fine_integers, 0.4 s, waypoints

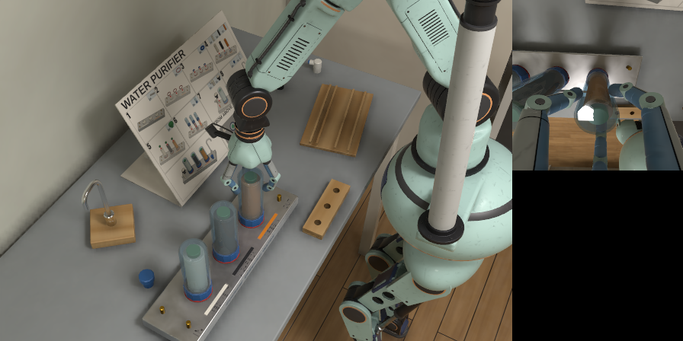R 316 279 159, 0 1 -100, -47 -88 -1, 51, tips 0 -34 147, 31 9 146, -26 23 146. Base. Camera -135 1033 1189, 33 -57 -75, -87 -50 0
31554,27915,15949,-30414,7600,16,5101,0,-3354,14657,3086,862,14576,-2634,2297,14646,0,0,0

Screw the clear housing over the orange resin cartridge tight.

31421,27850,16036,-30359,7879,4,5614,0,-3701,14660,3376,1072,14577,-2982,2480,14640,-11,22,2
